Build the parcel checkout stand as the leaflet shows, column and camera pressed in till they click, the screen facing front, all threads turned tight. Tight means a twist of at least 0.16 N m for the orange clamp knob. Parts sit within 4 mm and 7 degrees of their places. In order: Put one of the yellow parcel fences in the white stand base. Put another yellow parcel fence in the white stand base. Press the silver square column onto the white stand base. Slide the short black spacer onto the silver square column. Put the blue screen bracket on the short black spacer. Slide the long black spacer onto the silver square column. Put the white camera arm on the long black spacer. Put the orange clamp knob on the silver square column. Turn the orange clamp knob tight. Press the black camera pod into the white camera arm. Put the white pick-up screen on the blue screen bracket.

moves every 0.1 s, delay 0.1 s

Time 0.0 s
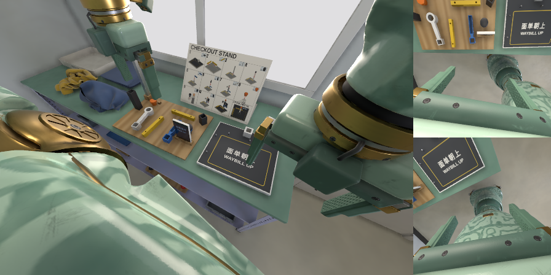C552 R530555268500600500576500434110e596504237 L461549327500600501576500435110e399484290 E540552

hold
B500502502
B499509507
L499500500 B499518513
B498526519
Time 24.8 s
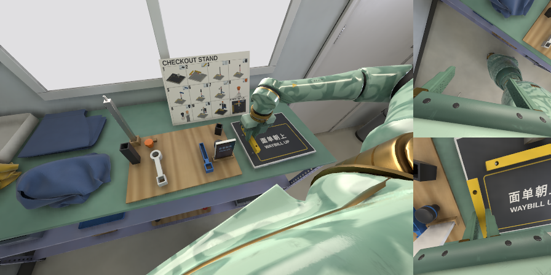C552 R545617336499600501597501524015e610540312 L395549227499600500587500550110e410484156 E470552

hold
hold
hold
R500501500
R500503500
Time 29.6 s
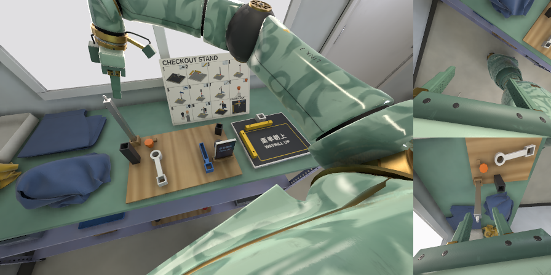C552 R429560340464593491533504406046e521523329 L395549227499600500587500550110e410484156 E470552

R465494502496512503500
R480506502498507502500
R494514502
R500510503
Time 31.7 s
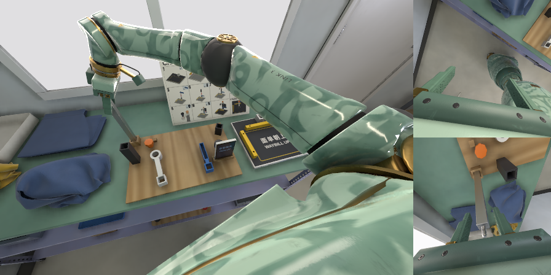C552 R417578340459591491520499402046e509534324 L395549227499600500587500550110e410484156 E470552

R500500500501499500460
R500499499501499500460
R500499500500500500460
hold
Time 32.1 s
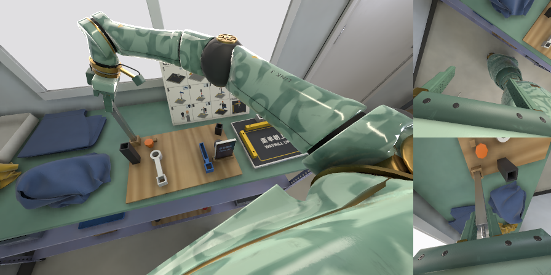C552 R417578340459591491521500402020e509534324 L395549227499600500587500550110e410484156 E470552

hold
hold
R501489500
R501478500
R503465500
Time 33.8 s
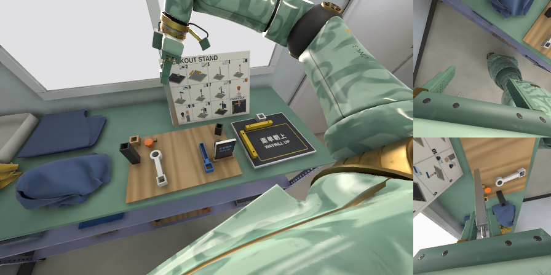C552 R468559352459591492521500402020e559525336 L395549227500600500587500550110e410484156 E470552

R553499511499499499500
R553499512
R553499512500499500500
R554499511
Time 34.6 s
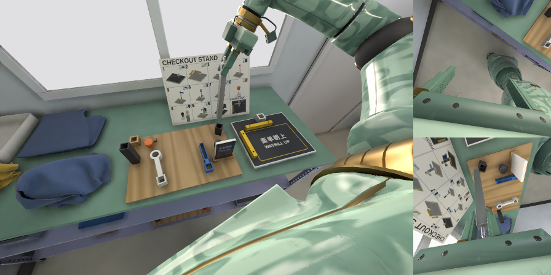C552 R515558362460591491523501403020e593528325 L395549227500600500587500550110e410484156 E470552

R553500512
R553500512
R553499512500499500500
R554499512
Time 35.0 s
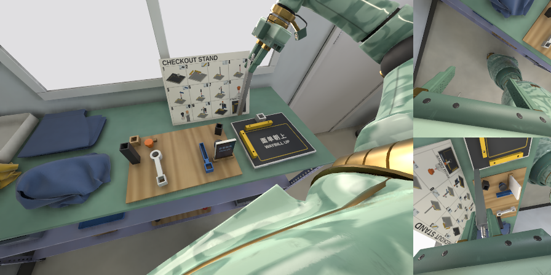C552 R538558368460591491523501403020e603530318 L395549227499600500587500550110e410484156 E470552

R553501511
R547505510
R540510509
R524514506
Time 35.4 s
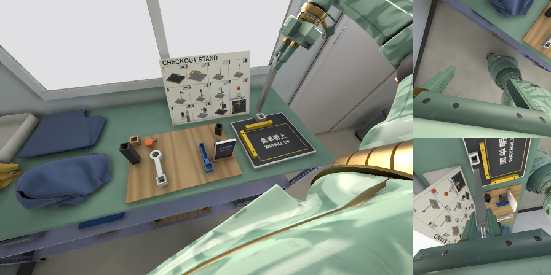C552 R561559372460591491524501403020e608531313 L395549227499600500587500550110e410484156 E470552

R509516502
R501511500
R500503499
hold
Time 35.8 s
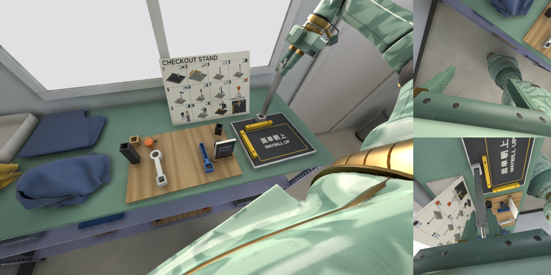C552 R567565374460591491524501403020e610533312 L395549227499600500587500550110e410484156 E470552

hold
R499501500500499500500
R498503500
R499504499
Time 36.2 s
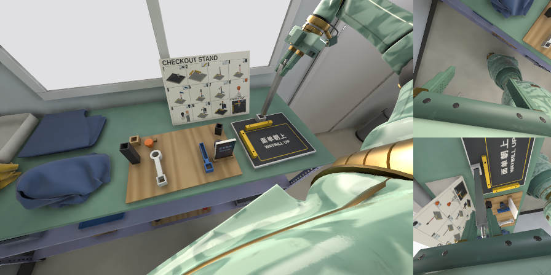C552 R567565374460591491525501403020e610533312 L395549227499600500587500550110e410484156 E470552

R500505499
R500505499
R500505500
R500505500
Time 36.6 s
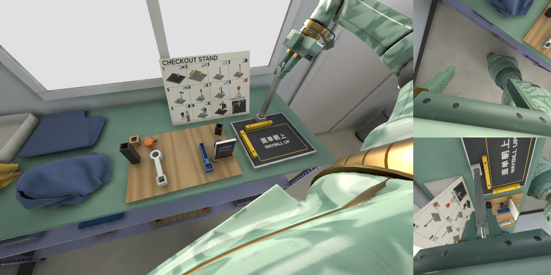C552 R566568374460591490525501403020e610533311 L395549227499600500587500550110e410484156 E470552

R500504499
R501502499
hold
hold
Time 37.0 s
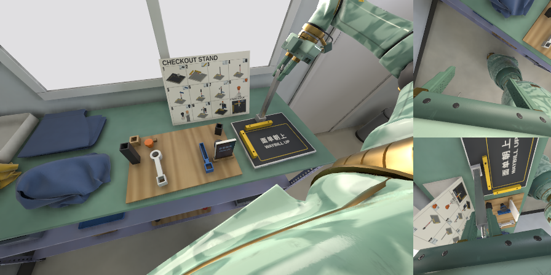C552 R566570374460591490525501403020e610534311 L395549227499600500587500550110e410484156 E470552

hold
R500505500
R500510500500500499500
R500511499
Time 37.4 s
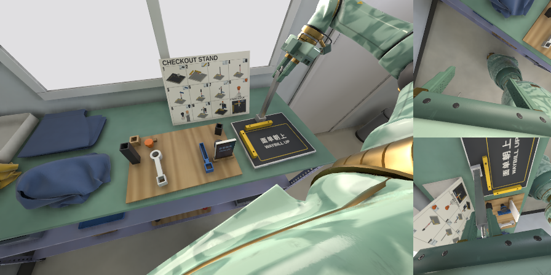C552 R566572374460591490525501403020e611534311 L395549227499600500587500550110e410484156 E470552

R501509499
R501507500
R501505500
R500505500
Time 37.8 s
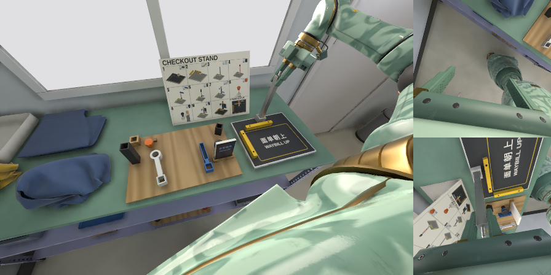C552 R566575374460591490525501403020e611535311 L395549227499600500587500550110e410484156 E470552

R500507500
R501510500
R501512500
hold
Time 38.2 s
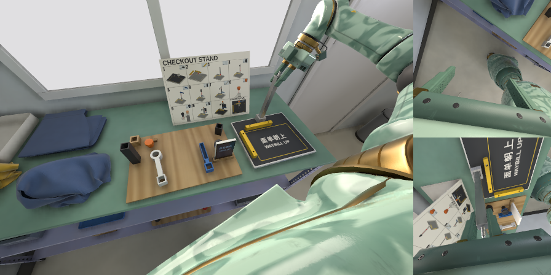C552 R566576374460591491525501403020e611535311 L395549227499600500587500550110e410484157 E470552

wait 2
R501507499
R501502499
R501499499
R501496499
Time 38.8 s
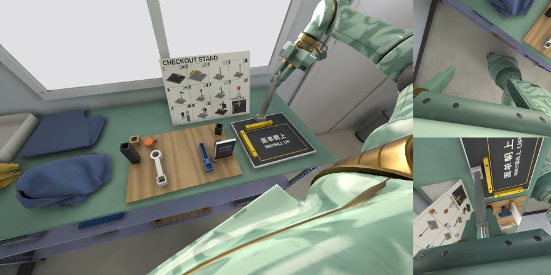C552 R566575374460591490525501403020e611535311 L395549227500600500587500550110e410484156 E470552

hold
R500495499
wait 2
R501497499
R501499499500500500524
hold
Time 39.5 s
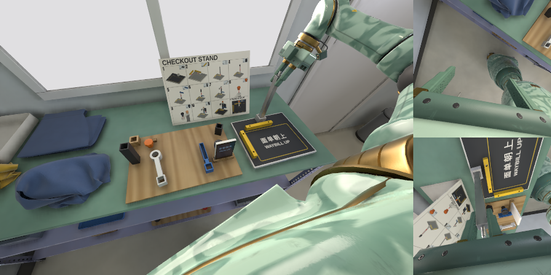C552 R566576374460591490525501403020e611535310 L395549227499600500587500550110e410484156 E470552

hold
hold
R500501500
hold
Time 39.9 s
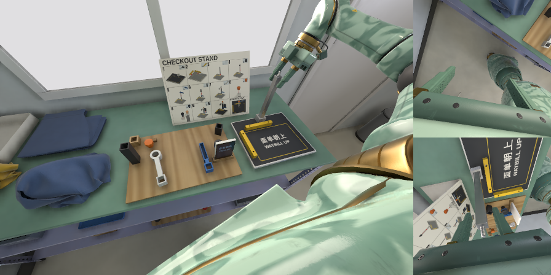C552 R566575374460591490525501403044e611535311 L395549227499600500587500550110e410484156 E470552

hold
hold
R500490499
R499479499
R495470498501497499500
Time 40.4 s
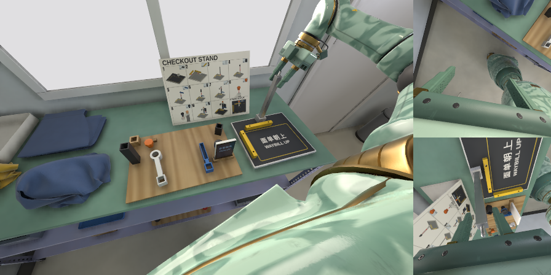C552 R566574374460591490525501403044e611535311 L395549227499600500587500550110e410484156 E470552

R489468495501493499503e493488506
R479482492501488498500
R471501489501484497500
R467514488501482498500
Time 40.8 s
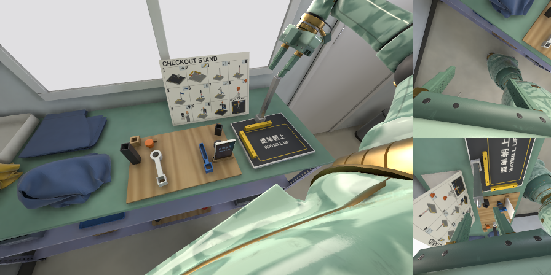C552 R559564372464593487538502408047e606532315 L395551228499600500587500550110e409485157 E470552

R466518488501482499504
R467519487501482499500
R467518486501481499500
R466518487500481499500e483498513
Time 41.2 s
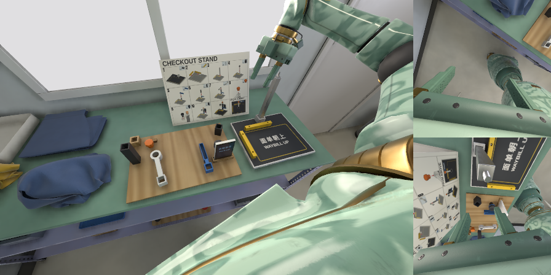C552 R546571367471594480560502420051e603533319 L395550228499600500587500550110e409484157 E470552

R466519488500482499503
R467519488500482500500
R467520487499481501500
R468525487499482501500
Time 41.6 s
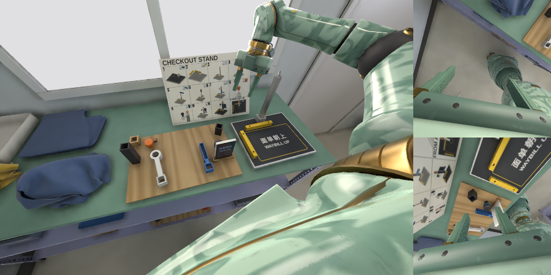C552 R529580360480594472583500444054e591532326 L395549227499600500587500550110e410484156 E470552

R469530489499483501503
R475533491499486501500
R482535493499490501500
R489537495499494501500
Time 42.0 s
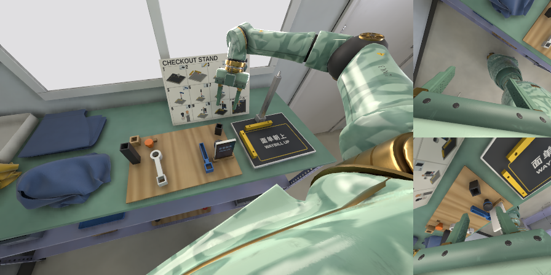C552 R518592356486593466593500463057e583536331 L395550227499600500587500550110e410484156 E470552

R494536497500497500500
R497529499
R499521500500500501500
R500511500500500501500
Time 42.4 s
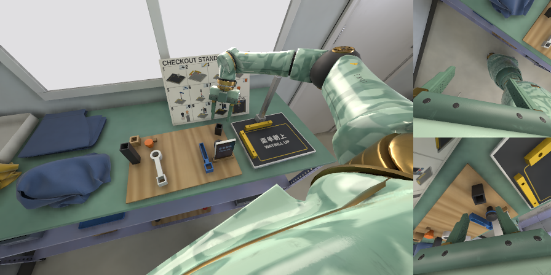C552 R514608355489593464595500469057e578543333 L395550227499600500587500550110e410484156 E470552

hold
hold
hold
R500507500
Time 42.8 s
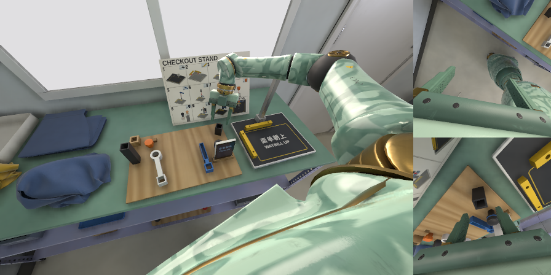C552 R514611355488593464595501469057e578544333 L395550227499600500587500550110e410484156 E470552

R500514500
R500519499
R500521499
R500519500
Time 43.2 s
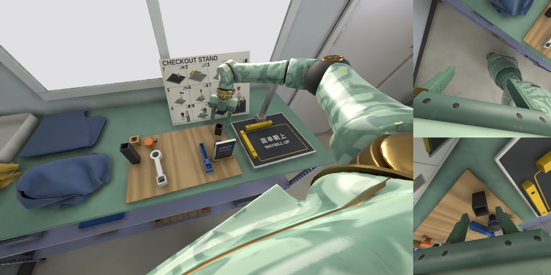C552 R513618355488593464595501469057e577547333 L395550227499600500587500550110e410484156 E470552

R500516500
R500509499
R500503500
hold
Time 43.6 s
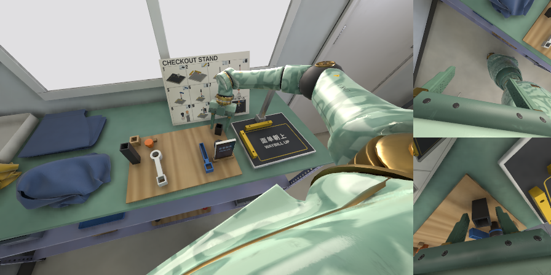C552 R513623355488592464595501469057e575550333 L395550227499600500587500550110e410484156 E470552

hold
R501500500500500500460
R501500500500500500460
R500500499500500500460
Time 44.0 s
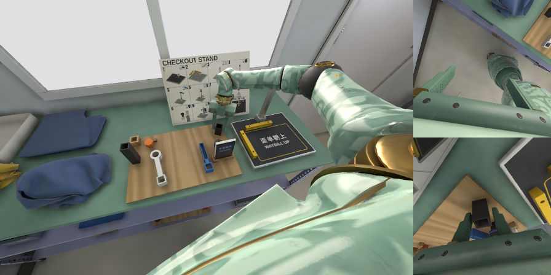C552 R513624355488593464595501469031e575550333 L395550227499600500587500550110e410484156 E470552

R500499499500500500490
R500499500500500500490
R500499500501500500490
hold
R500500500500500500500
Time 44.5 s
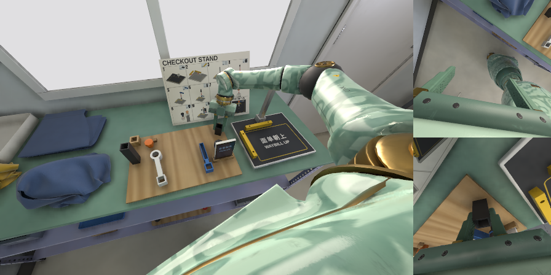C552 R513624355488593465595501469030e575550333 L395550227499600500587500550110e410484156 E470552

hold
hold
hold
R501490499
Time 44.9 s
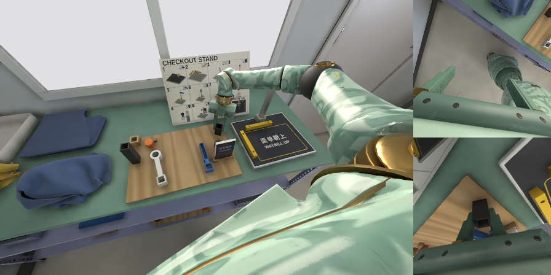C552 R513624355488593465595501469030e575550333 L395550227499600500587500550110e410484156 E470552

R501479499
R500466500
R500457500
R503451500500501500500
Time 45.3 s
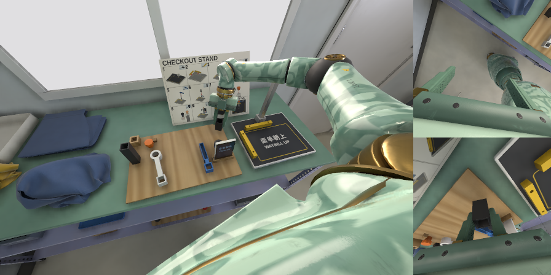C552 R513612355488593465595501469030e577546333 L395550227499600500587500550110e410484156 E470552

R506448501500503499500
R511448503500506499500
R515450505500508499500
R521453507501511499500
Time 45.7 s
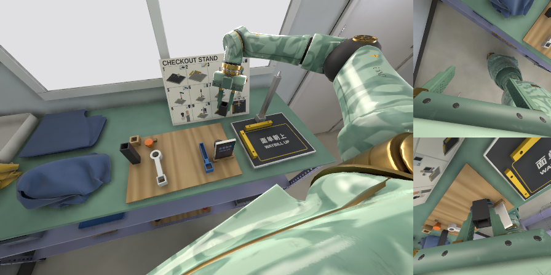C552 R518587357486593467592501461030e584534330 L395550227499600500587500550110e410484156 E470552

R526456509501514499500
R531461511501516499500
R533466512501517499500
R534472512501518499500
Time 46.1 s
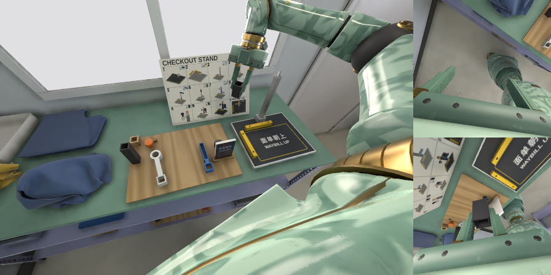C552 R530571360481594473582501443030e591530326 L395550227499600500587500550110e410484156 E470552

R534477512501518499500
R534479513500519500500
R534479513500519500500
R534480512500518500500
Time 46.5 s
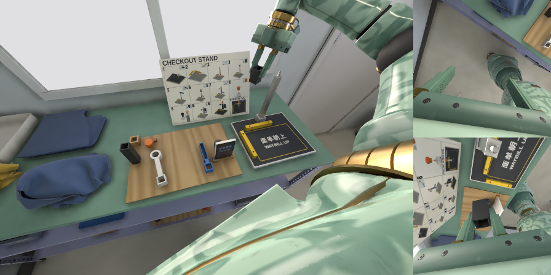C552 R545561366474594480563501422030e600528320 L395550227499600500587500550110e410484156 E470552

R534480512500518501500
R534480512499518501500
R533483512499518501500
R528496510499516502500
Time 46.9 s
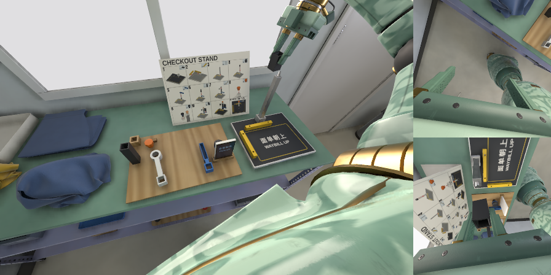C552 R560552371467594487539501408030e605527316 L395550227499600500587500550110e410484156 E470552

R521509508499512502500
R512517505500506500500
R504518501
R500510499
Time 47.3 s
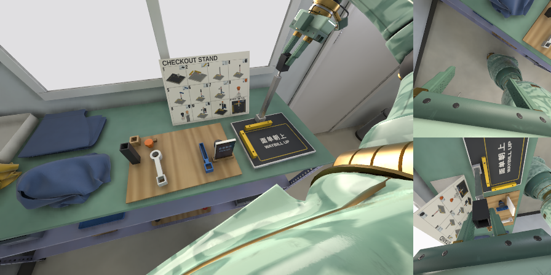C552 R568556374464593492525501403030e608529313 L395549227499600500587500550110e409484156 E470552

R500502499
hold
R500500500
hold
R499502500
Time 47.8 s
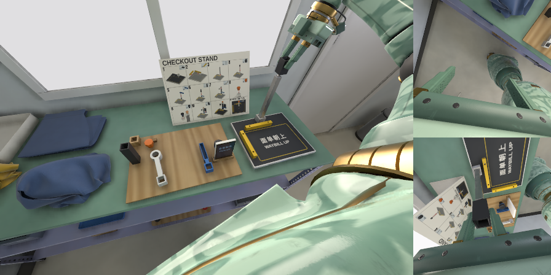C552 R568558374464593492525501403030e608530313 L395549227499600500587500550110e410484156 E470552

R499504500500500501500
R499505500
R500505500
R500505499
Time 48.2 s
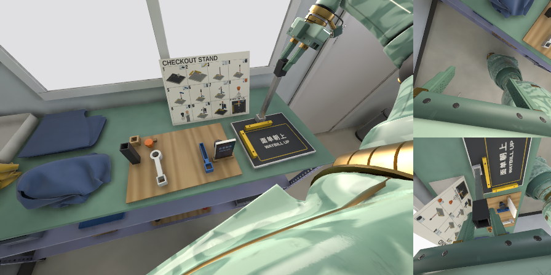C552 R567560374463593492525501403030e609531313 L395549227499600500587500550110e410484156 E470552

R500505499
R500505500
R500505500
hold
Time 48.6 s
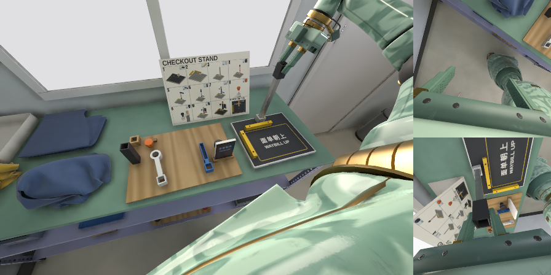C552 R567563374463593492525501403030e609531312 L395550227499600500587500550110e410484156 E470552

hold
R500500500
hold
R500501500500500500508
R500508499
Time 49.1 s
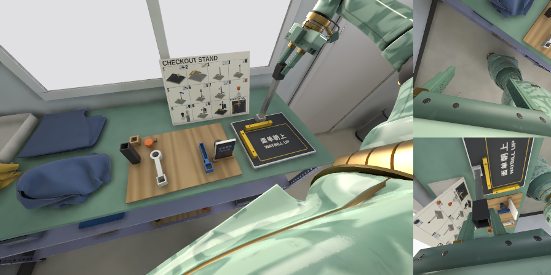C552 R567563374463593492525501403030e609532312 L395550227499600500587500550110e410484156 E470552

R501517499
R501523500500500500508
R500526500
R500522499499500504500
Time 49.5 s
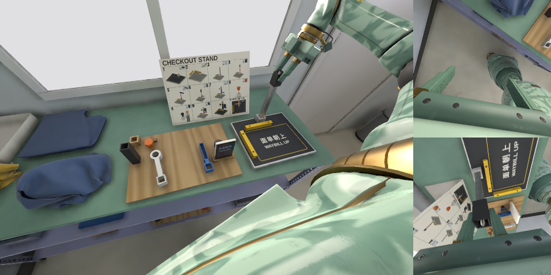C552 R567572375463593491525501403031e610534311 L395550227499600500587500550110e410484156 E470552

R500514499498500508500
R499508499497500512500
R498504499495501516508
R498502499495501517500
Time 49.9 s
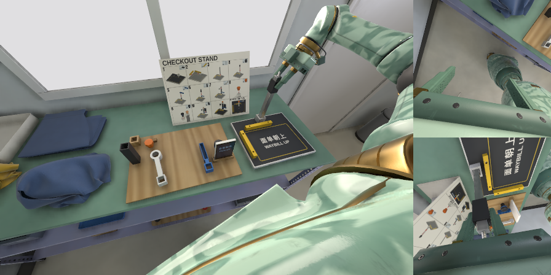C552 R567578374451586488525500403031e611536311 L395550227499600500587500550110e410484156 E470552

R498502499495500517500
R498501499495500517500
R499503499496500516500
R499513499497500511500
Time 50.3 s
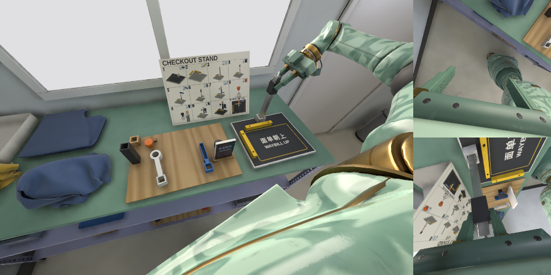C552 R566579374430569482525500403031e610538311 L395550227499600500587500550110e410484156 E470552

R500523500
R500530500
R500534500e495506504
R500535499e494505506
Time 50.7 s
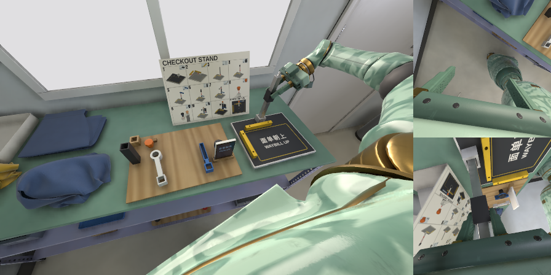C552 R565592374425563480525499403031e608541314 L395549227499600500587500550110e410484156 E470552

R500534500
R500533500
R500531500
R500524499
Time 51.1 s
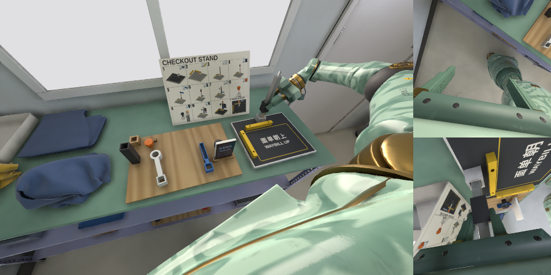C552 R565605374425563480525499403031e605544317 L395549227499600500587500550110e410484156 E470552

R500516499
R500511500
R500508500
hold
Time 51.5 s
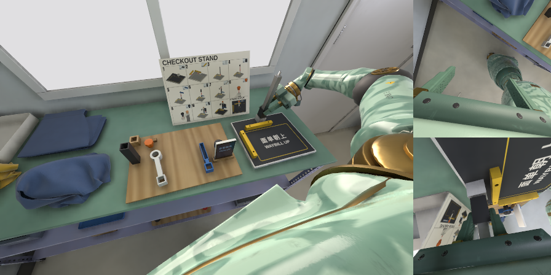C552 R565612374425563480525499403031e602548319 L395549227499600500587500550110e410484156 E470552

hold
hold
R500502499500500500523
hold
hold
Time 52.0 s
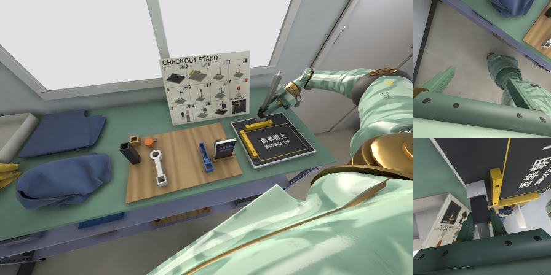C552 R565613374425563480525500403031e602548319 L395549227499600500587500550110e410484156 E470552

R500499500
hold
hold
hold
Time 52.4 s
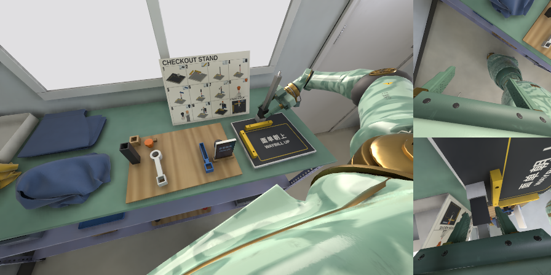C552 R565613374425563480525499403054e602548319 L395549227499600500587500550110e410484156 E470552

R507493502
R514486504
R520477504
R521467504
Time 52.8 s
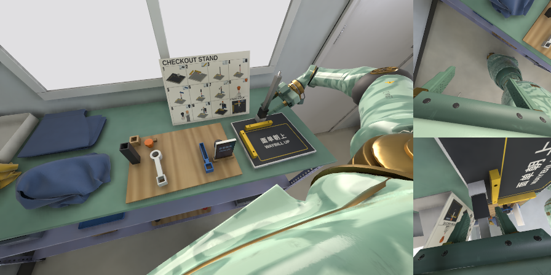C552 R569609375425563480525499403054e602547319 L395549227499600500587500550110e410484156 E470552

R515458503
R506452501
R501449500
R500449499
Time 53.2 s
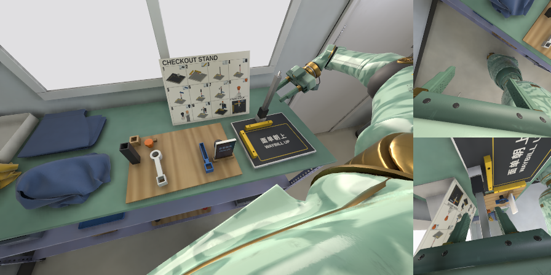C552 R575589376425564481525500403054e605541317 L395549227499600500587500550110e410484156 E470552

R498449499
R496450498501499500500
R490454494504496498500
R484459490506493497500
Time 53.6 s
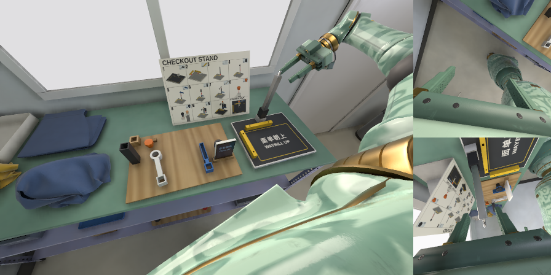C552 R574567376426565481526501403054e608535314 L395549227499600500587500550110e410484156 E470552

R478474487508490496500
R473490484510488495500
R471502483510486495500
R471511483510486495497
